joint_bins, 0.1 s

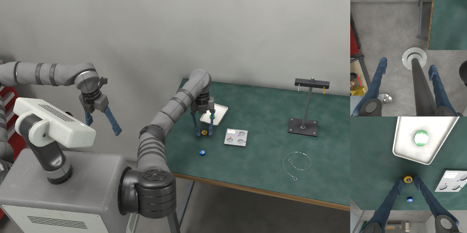R joints 62 -20 52 63 54 149 78, 587 -293 20, -29 -4 -96, 14 -99 0, 34. L joints 114 30 -100 117 -101 100 -144, 410 70 218, 0 0 -100, -30 -95 0, 124. Camera -468 -476 1180, 69 20 -70, 17 -98 -11

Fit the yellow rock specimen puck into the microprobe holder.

128 128 128 128 128 128 128 41 128 128 128 128 128 128 128 255
